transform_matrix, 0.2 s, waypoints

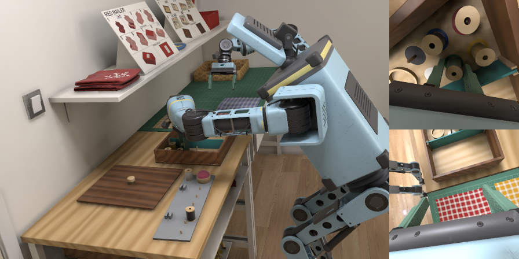R 529 -278 212, -2 56 -83, 100 4 0, 110. L 601 55 37, 0 0 -100, 76 -65 0, 38. Base. Camera -147 1464 749, 41 -83 -37, -91 -40 -11
right matrix: -0.034 0.999 -0.019 0.529 0.827 0.039 0.561 -0.278 0.561 0.003 -0.828 0.212; gripper: 0.110
left matrix: 0.645 0.764 0.002 0.601 0.764 -0.645 -0.002 0.055 -0.001 0.003 -1.000 0.037; gripper: 0.038
base: 0.000 0.000 0.000

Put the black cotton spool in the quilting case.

left matrix: 0.646 0.764 0.002 0.601 0.764 -0.646 -0.003 0.055 -0.001 0.003 -1.000 0.046
